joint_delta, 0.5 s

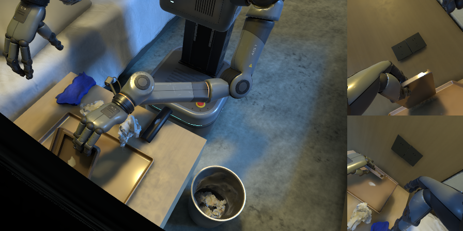R joints 45 51 -20 117 48 -100 46, 595 -209 238, 0 0 -100, 100 0 0, 96, tips 17 -13 122, 29 106 124, 6 107 125, -18 107 121. L joints 31 12 -40 86 -39 -44 77, 706 -20 121, 70 -19 -68, -70 -4 -71, 1, tips 17 -37 124, 24 -55 125, 6 -54 124, -13 -55 120. Torso joints 274. Camera 853 303 696, -51 -23 -83, -49 87 5

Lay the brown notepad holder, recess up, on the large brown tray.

L471522477542556487441505t500503501i500497500m500497500r500496500
